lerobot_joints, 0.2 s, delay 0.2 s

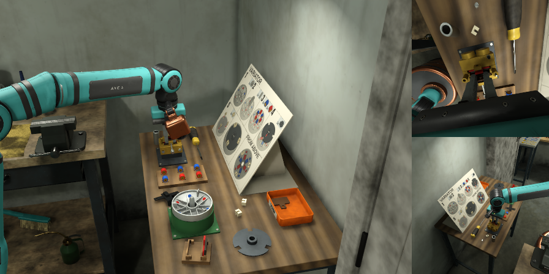R joints -43 8 92 0 79 120, 562 462 78, 0 0 -100, 97 23 0, 15. Camera 748 -791 826, -4 86 -51, 100 4 -2
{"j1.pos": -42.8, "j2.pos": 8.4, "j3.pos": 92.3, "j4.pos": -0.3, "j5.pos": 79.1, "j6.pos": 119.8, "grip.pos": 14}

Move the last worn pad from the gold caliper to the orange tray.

{"j1.pos": -42.8, "j2.pos": 8.0, "j3.pos": 88.0, "j4.pos": -0.3, "j5.pos": 83.6, "j6.pos": 119.8, "grip.pos": 0}
